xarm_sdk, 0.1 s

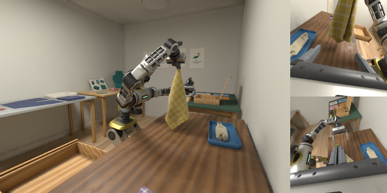R 418 -109 1232, 0 85 -53, 100 -1 -1, 3. L 423 93 1015, -1 -91 -41, -100 1 0, 110. Base. Camera 669 -1086 1203, -45 88 -17, 89 46 0
right.set_servo_cartesian([417.8, -108.6, 1232.3, -179.4, -57.7, 89.0])
right.set_gripper_position(21)
left.set_servo_cartesian([422.7, 92.6, 1015.1, -179.8, -65.9, -90.8])
left.set_gripper_position(850)
base.move(0.0, 0.0, 0.0)

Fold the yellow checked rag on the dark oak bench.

right.set_servo_cartesian([417.8, -108.6, 1232.4, -179.4, -57.7, 89.0])
right.set_gripper_position(26)
left.set_servo_cartesian([422.7, 92.7, 1015.1, -179.4, -65.9, -91.3])
